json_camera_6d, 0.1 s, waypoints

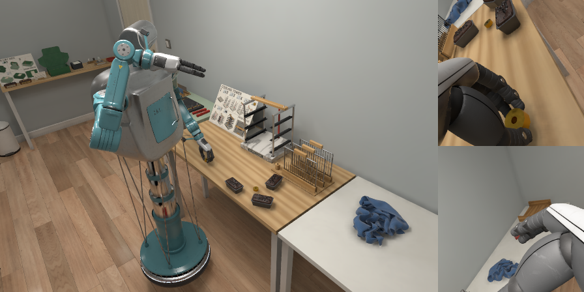R -97 -268 1062, 67 7 74, 68 33 -65, 96, tips 15 -12 123, 21 106 124, 4 106 125. L -75 84 1881, 7 85 51, -77 -28 58, 21, tips 15 -26 124, 24 -62 125, 6 -63 125. Base. Camera 1871, -8 -85 -52
{"right": {"position": [-0.097, -0.268, 1.062], "rotation": [0.285, -0.942, -0.177, 0.681, 0.329, -0.654], "gripper": 0.096, "thumb": [0.015, -0.012, 0.123], "index": [0.021, 0.106, 0.124], "middle": [0.004, 0.106, 0.125]}, "left": {"position": [-0.075, 0.084, 1.881], "rotation": [-0.635, 0.439, -0.636, -0.769, -0.280, 0.575], "gripper": 0.021, "thumb": [0.015, -0.026, 0.124], "index": [0.024, -0.062, 0.125], "middle": [0.006, -0.063, 0.125]}, "base": [0.000, 0.000, 0.000]}

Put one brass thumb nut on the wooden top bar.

{"right": {"position": [-0.097, -0.267, 1.063], "rotation": [0.283, -0.942, -0.179, 0.679, 0.328, -0.656], "gripper": 0.096, "thumb": [0.015, -0.012, 0.123], "index": [0.021, 0.106, 0.124], "middle": [0.004, 0.106, 0.125]}, "left": {"position": [-0.075, 0.077, 1.876], "rotation": [-0.634, 0.446, -0.632, -0.770, -0.280, 0.574], "gripper": 0.006, "thumb": [0.017, -0.045, 0.119], "index": [0.023, -0.052, 0.122], "middle": [0.006, -0.054, 0.122]}, "base": [0.000, 0.000, 0.000]}
